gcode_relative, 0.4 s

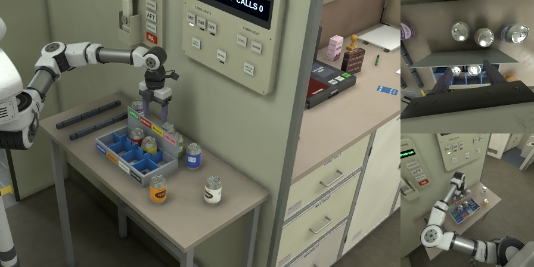R 724 -14 169, 0 1 -100, 31 -95 -1, 72. Base. Camera -72 -1359 1152, 49 67 -56, 82 -57 4

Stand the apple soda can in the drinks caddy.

G91 G1 X48.8 Y-39.3 Z-39.1 A0.2 B-0.2 C8.6 S71.9
